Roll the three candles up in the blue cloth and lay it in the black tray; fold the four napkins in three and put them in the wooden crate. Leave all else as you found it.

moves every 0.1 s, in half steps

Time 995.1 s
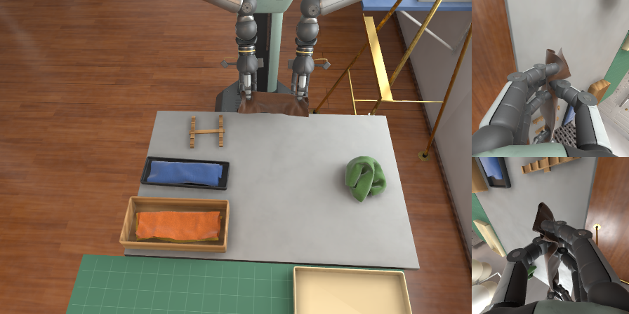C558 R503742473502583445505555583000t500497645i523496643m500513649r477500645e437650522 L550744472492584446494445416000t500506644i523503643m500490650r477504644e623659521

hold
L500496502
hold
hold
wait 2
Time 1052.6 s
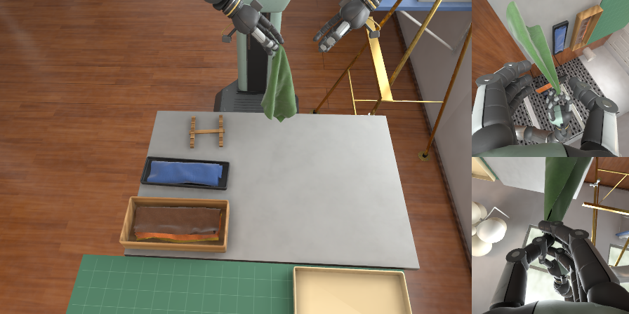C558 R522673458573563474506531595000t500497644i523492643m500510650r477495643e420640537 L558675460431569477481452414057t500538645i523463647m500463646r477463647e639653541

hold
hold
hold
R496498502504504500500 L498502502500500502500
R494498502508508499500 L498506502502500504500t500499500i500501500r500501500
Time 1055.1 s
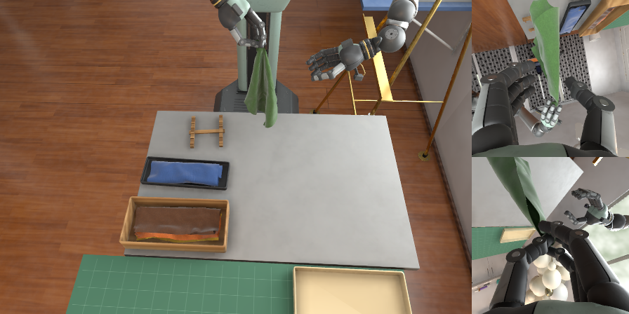C558 R510670457562572469574459554000t500497644i523492643m500510650r477495643e419640537 L555699456409542492496473404047t500533645i523468647m500468647r477468647e645677538

R486496501518524495500 L488522499507500511500r500501500
R486496503518524495500 L486520499507500511500t500499500m500502500r500502500
R488494503518524495500 L484520499507500509500i500501500m500501500r500501500
R488494503517524493500 L486522499507500509500t500498500i500501500m500501500r500501500
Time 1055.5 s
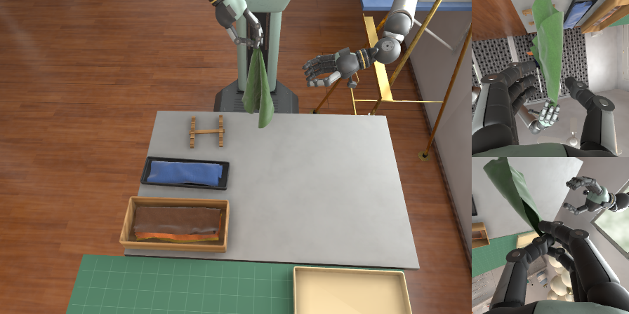C558 R507669457560574468580450534000t500497644i523492643m500510650r477495643e419640537 L552703455406535494498478402045t500532645i523469647m500470647r477470647e645682537

R488496503517524493500 L486522499507500511500m500501500r500501500
R486496503518524495500 L484522499507500511500i500502500
R488494503518524495500 L482520501507500511500m500501500r500501500
R488494503518524495500 L480522502507500511500t500499500m500502500r500502500
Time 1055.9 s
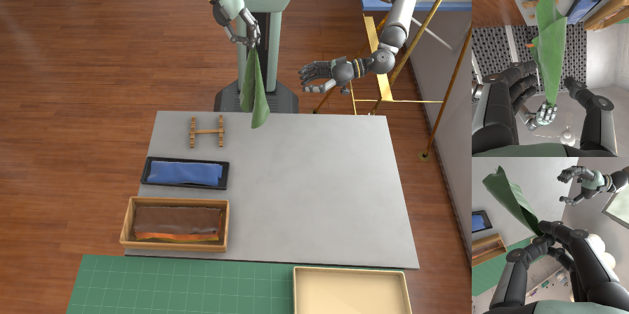C558 R505668457558575467581443512000t500497644i523492643m500510650r477495643e420640537 L549708455404527496500484401043t500531645i523471647m500470647r477470647e644687536

R486496503515524493500 L480522500507502509500
R486494503515524493500e502496502 L480522500507500509500t500498500i500501500
R486494501518524495500 L480522500507500511500
R488494503516524495500 L480522500507500511500
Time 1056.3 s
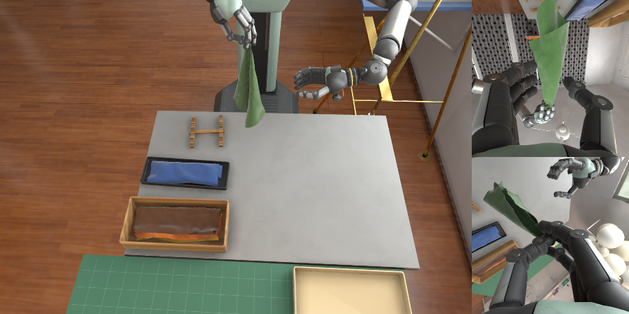C558 R502667457555577467579439490000t500497644i523492643m500510650r477495643e420639537 L545713454402519498500489401040t500530645i523472647m500472647r477472647e643693534

R490494503515526493500 L480520498507500509500i500501500m500501500r500501500
R488496503515526493500 L478522500507500509500t500499500i500502500
R486494503515524493500 L478520500507500511500m500501500r500501500
R486494503515524493500 L478522502507500511500t500498500m500501500r500501500
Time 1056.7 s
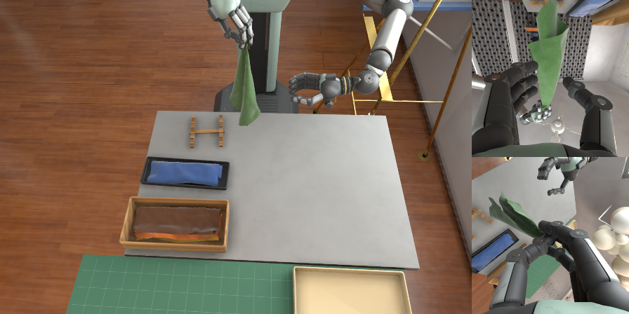C558 R500667457553577466571437468000t500497644i523492643m500510650r477495643e420639537 L540718453401512499500495400039t500529645i523473647m500473647r477473647e640699533

R490494503514524495500e506490506 L480520502507500509500m500501500r500501500
R492496503512520495500e507484509 L482518501507500507500
R492496505510516495500 L486514501505500508500
R492498503506512498500 L488508501502500506500
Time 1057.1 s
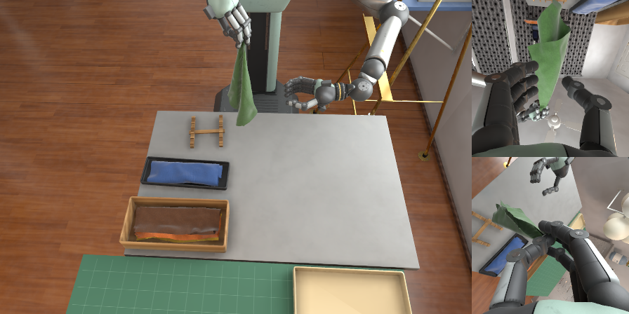C558 R498666457551579465563438453000t500497644i523492643m500511650r477495643e421637539 L537722453400506500500499400037t500528645i523474647m500473647r477473647e638704531

R494498502504506498500
hold
hold
hold
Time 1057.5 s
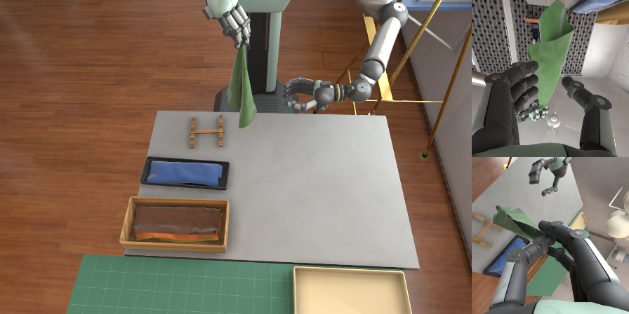C558 R498666457551579465562438451000t500497644i523492643m500511650r477495643e421637539 L537722453400505500500500400037t500528645i523474647m500473647r477473647e638705531

hold
hold
hold
L498498502
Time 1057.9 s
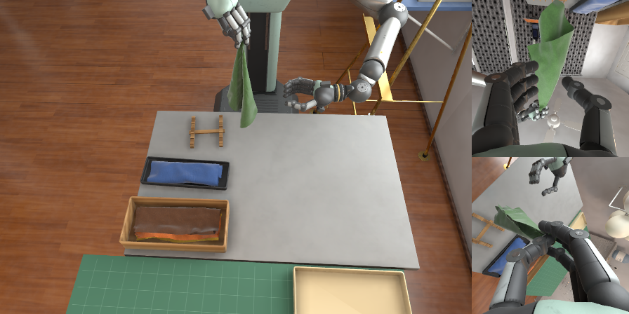C558 R498666457551579465562438451000t500497644i523492643m500511650r477495643e421637539 L537722453400505500500500400037t500528645i523474647m500473647r477473647e638705531

hold
hold
hold
hold
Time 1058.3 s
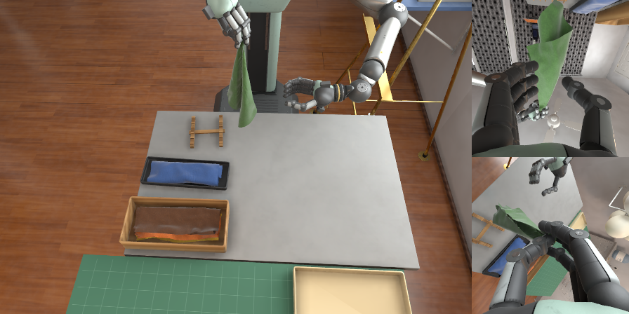C558 R498666457551579465562438451000t500497644i523492643m500511650r477495643e421637539 L537722453400505500500500400037t500528645i523474647m500473647r477473647e638705531

hold
hold
hold
hold
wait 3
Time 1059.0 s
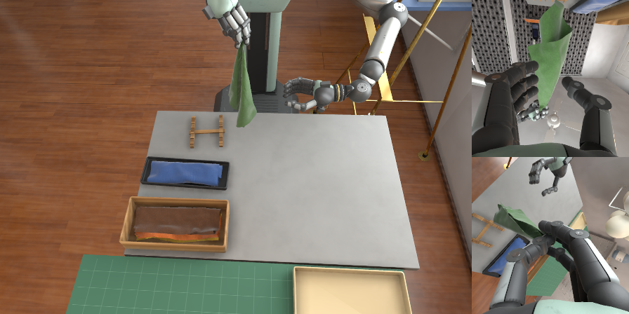C558 R498666457551579465562438451000t500497644i523492643m500511650r477495643e421637539 L537722453400505500500500400037t500528645i523474647m500473647r477473647e638705531

R498498502502504498500
R498496502504508498500
R498498502508512495500
R498498502509516493500
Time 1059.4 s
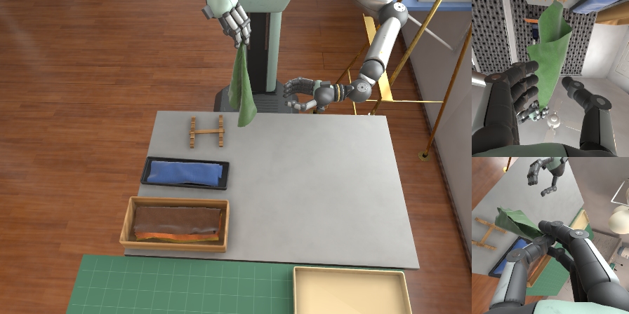C558 R498666456551579465557439445000t500497644i523492643m500511650r477495643e421638539 L537722453400505500500500400037t500528645i523474647m500473647r477473647e638705531

R498498502511520491500e504498500
R498496502513520491500e504490506 Le498494496
R498496502513520491500
R498496502513522491500
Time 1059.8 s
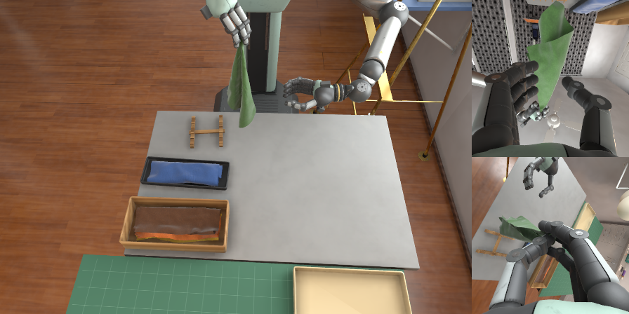C558 R498665456551579465545441433000t500497644i523492643m500511650r477495643e421636539 L537722453400505500500500400037t500528645i523474647m500473647r477473647e638704531

R498498502513522491500
R498498500513522489500
R498498502513522489500
R496498502513522491500e504496500
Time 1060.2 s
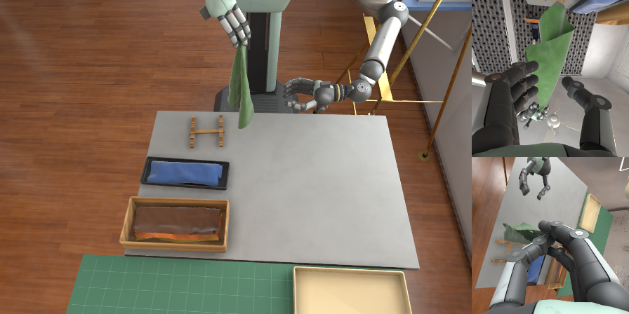C558 R498665456551579465526447419000t500497644i523492643m500511650r477495643e421638538 L537722453400505500500500400037t500528645i523474647m500473647r477473647e638704531

R498496502513520491500e506490506
R498496502513520491500
R498496502513522491500
R498498500513522491500
